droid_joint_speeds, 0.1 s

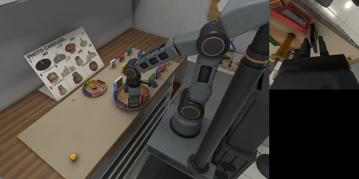R joints -12 -7 137 0 51 152, 332 60 108, 0 0 -100, -65 76 0, 27. Torso joints 443. Base. Camera -9 590 770, 39 -61 -69, -85 -53 -1

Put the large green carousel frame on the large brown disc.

[0.05, -0.25, -0.16, 0.00, 0.41, -0.05, 0.71, 0.000, 0.000, 0.000, 0.00]
